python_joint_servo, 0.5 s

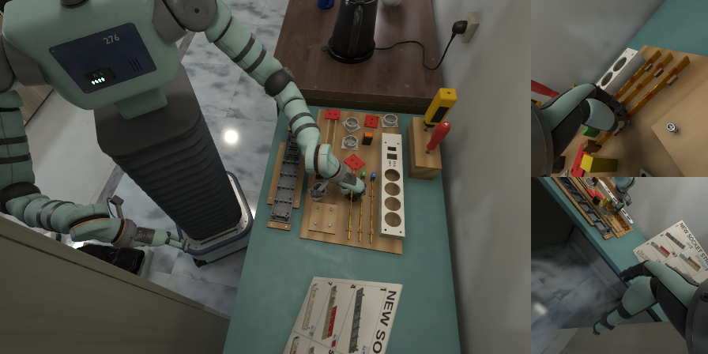R joints 34 29 -38 101 75 -82 12, 439 -50 109, 0 0 -100, 47 88 0, 81, tips 13 -10 103, 18 89 104, 3 90 105. L joints 16 36 -9 80 25 -87 94, 486 477 22, 4 6 -100, -55 -83 -7, 0, tips 13 -34 104, 18 -45 105, 4 -45 105. Torso joints 370. Base. Camera 769 163 819, -50 12 -86, 38 92 -9
right.servo_j([0.597, 0.498, -0.665, 1.768, 1.302, -1.430, 0.216])
right.gripper.move(0.081)
right.move_thumb(0.013, -0.010, 0.103)
right.move_index(0.018, 0.089, 0.104)
right.move_middle(0.003, 0.090, 0.105)
left.servo_j([0.288, 0.623, -0.162, 1.393, 0.431, -1.511, 1.635])
left.gripper.move(0.000)
left.move_thumb(0.013, -0.034, 0.104)
left.move_index(0.018, -0.045, 0.105)
left.move_middle(0.004, -0.045, 0.105)
torso.move(0.370)
base.move(0.000, 0.000, 0.000)

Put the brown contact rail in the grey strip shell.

right.servo_j([0.596, 0.499, -0.665, 1.770, 1.301, -1.430, 0.216])
left.servo_j([0.264, 0.620, -0.097, 1.534, 0.494, -1.665, 1.638])
left.move_thumb(0.015, -0.048, 0.099)
left.move_index(0.017, -0.037, 0.102)
left.move_middle(0.004, -0.039, 0.102)
